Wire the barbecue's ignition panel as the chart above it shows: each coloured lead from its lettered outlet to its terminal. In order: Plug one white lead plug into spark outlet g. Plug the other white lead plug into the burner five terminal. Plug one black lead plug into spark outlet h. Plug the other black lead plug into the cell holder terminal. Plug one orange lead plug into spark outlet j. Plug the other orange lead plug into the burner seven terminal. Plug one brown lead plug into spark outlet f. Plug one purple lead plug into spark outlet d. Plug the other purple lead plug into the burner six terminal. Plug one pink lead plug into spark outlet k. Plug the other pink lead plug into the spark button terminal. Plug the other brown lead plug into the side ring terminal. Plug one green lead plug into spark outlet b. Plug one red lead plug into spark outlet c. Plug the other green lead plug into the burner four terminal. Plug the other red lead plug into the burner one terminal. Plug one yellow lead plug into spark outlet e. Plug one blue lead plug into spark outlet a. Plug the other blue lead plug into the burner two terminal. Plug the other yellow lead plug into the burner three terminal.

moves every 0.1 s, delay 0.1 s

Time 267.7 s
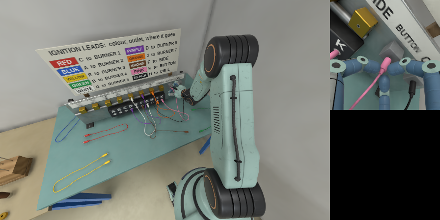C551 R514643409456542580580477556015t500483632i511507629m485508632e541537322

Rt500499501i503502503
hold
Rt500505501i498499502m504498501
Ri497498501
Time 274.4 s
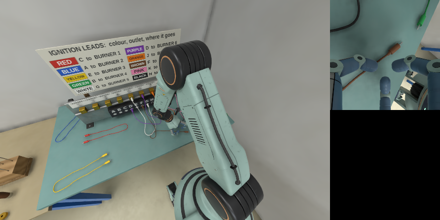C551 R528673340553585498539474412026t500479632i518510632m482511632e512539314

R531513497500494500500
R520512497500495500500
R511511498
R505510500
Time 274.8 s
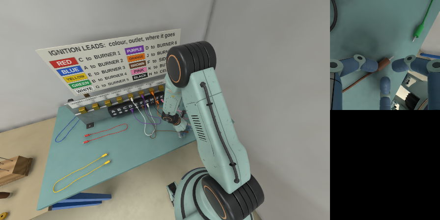C551 R538679339552585501545474414026t500479632i518510632m482511632e515541318

R502509500
R501507500t500501500
R500504500t500503499i497498498m503498498
R500503500t500505500i496498500m504497500
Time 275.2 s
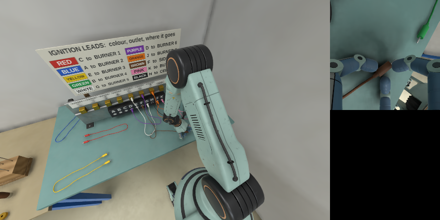C551 R538682339552585501545474414024t500480632i517510632m483511632e515543320

hold
R501503500t500503501i497498501m503498501
Rt500503501i496498501m503497501
Rt500504501i501500501m503497501
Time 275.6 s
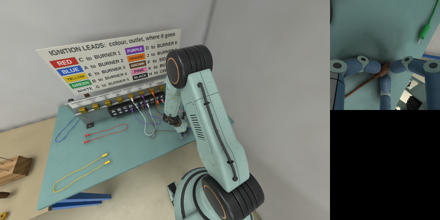C551 R538682339552585501545474414016t500484632i514508632m487509632e515543320

R500500500t500499500m504497500
R500497500t500500499i499500500m501499499
R501493500t500503497i495497497m504497496
R501489500t500505497i494497496m504497496
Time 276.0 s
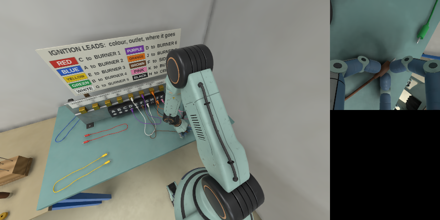C551 R538680339552585501545474414013t500484632i513508632m489507632e515542319

R500486500t500504498i496498498m503497498
R500484500m503496498
R500483500t500504498i499499500m504495496
R500484499m505494495
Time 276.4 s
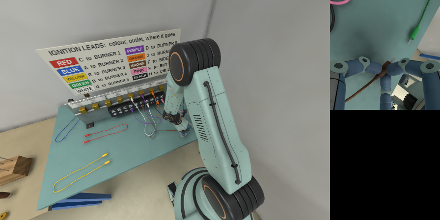C551 R538674339552585501545474414010t500486632i510506630m489508632e517537315

R500490500t500505497
Ri499499500
hold
R500500500
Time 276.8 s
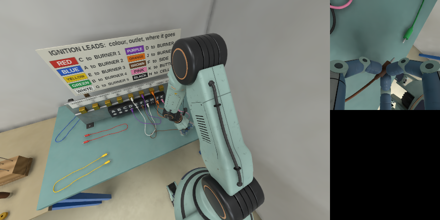C551 R539671339552585501545474414009t500486632i510505630m489508632e518535313

R500498500501499500500
R499487501502498501500
R498475503504496502500
R495467505504488502500i499500500m505493494
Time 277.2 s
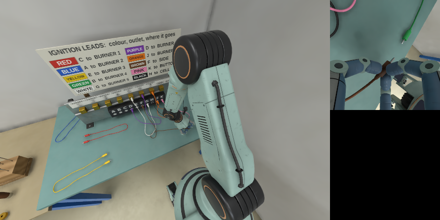C551 R538666340551586506548477415009t500486632i510505630m489508632e520530308

R493464508503479501500
R491466510502475499500
R490471511501473498500
R490477511500474497500
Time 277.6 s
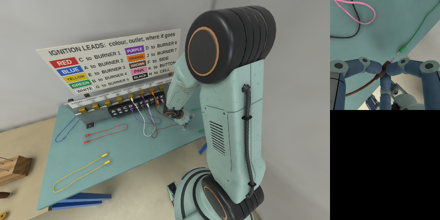C551 R534651345545586526575480437009t500486632i509505630m489507632e525520295

R490480511500475496500m506492494
R490483512499475495500t500506497i499499500m506491493
R489484513499474494500t500507496i498499499m507490492
R488486514500475493500i497499499m508490492
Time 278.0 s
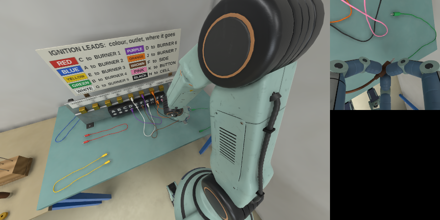C551 R529644351538583541591473469009t500486632i509505630m489507632e527516288

R488487514500475493500i498499499
R488489515499475492500t500506496i500500501m507491493
R488491516499475491500i502501502m506492493
R486493517500476491500
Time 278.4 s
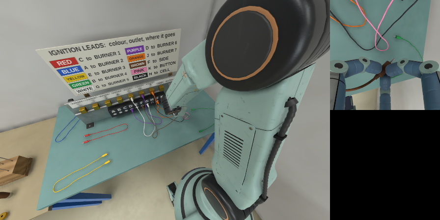C551 R524639358530580552592462505009t500486632i509505630m489507632e528514285

R486493518500476490500m507491493
R485495520500476489500m506492494
R484496522500476489500m506492493
R484498524500477488500
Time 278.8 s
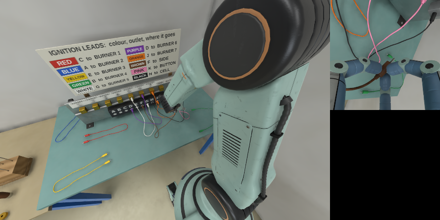C551 R517637366522576561578448536010t500486632i510506631m489507632e527515287

R482500527500477488500
R479504533501477488500i499499500m507491492
R477507539502479488500t500507495i498498499m508491491
R476511545503486492500m508490491
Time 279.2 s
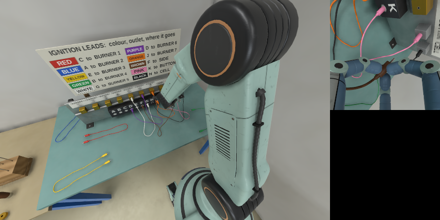C551 R508638381514572568550436558010t500486632i510506631m489507632e523520296

R476513548503494498500
R480512541503498501500
R486509529503500502500
R493504515
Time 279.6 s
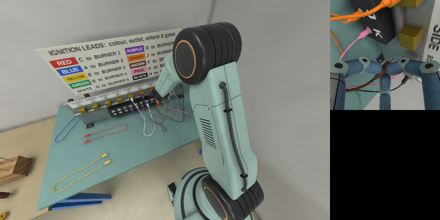C551 R500643398512570571546433558010t500486632i510505631m489507632e518530307

R498501505t500506496i500500501m507491492
Rt500505497i501500501m506492493
hold
R499500501i501501501
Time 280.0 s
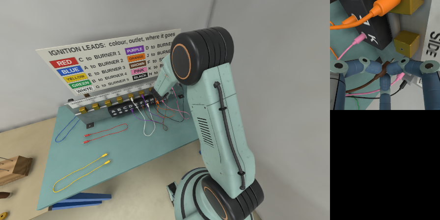C551 R499644399511569571547433558010t500486632i510505631m489507632e517531308

R496498504500497503500t500506496
R492497508499494505500
R494498508
R497500506500498501500
